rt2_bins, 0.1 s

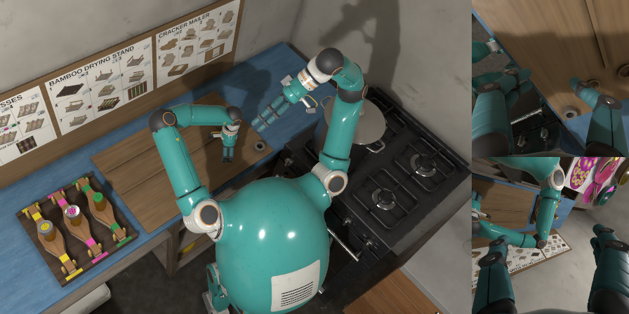R 182 37 636, 0 66 -75, -64 58 51, 126, tips 0 -75 146, 12 74 147, -12 74 147. L 407 2 111, 0 1 -100, 96 -27 0, 60, tips 0 40 146, 12 -37 146, -12 -38 147. Base. Camera -459 524 1600, 46 -31 -83, -37 -92 13

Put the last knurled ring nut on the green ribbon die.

0 128 128 128 128 128 128 0 128 128 128 128 128 128 128 128 128 131 110 126 129 129 146 134 128 128 128 128 128 128 128 128 128 128 128 128
